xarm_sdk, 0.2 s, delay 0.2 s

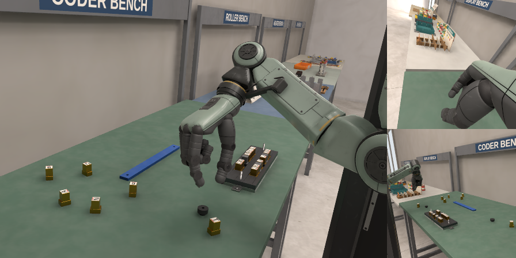R 209 -264 1023, 11 27 -96, 97 -22 5, 15, tips 20 32 148, 21 80 150, 8 52 90, -13 48 79. Base. Camera 691 161 1323, -67 -67 -31, -72 68 9
arm.set_servo_cartesian([208.6, -264.2, 1022.6, 177.2, -16.4, 78.1])
arm.set_gripper_position(109)
arm.move_thumb(19.6, 32.3, 148.4)
arm.move_index(20.6, 79.8, 150.3)
arm.move_middle(8.2, 52.5, 89.7)
arm.move_ring(-13.3, 48.2, 79.4)
base.move(0.0, 0.0, 0.0)

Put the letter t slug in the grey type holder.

arm.set_servo_cartesian([208.2, -264.1, 1022.7, 177.2, -16.4, 78.1])
arm.set_gripper_position(107)
arm.move_thumb(20.0, 33.2, 148.5)
arm.move_index(20.4, 79.6, 150.3)
arm.move_middle(8.1, 52.5, 89.9)
arm.move_ring(-13.4, 48.9, 79.3)
base.move(0.4, -0.1, -6.9)
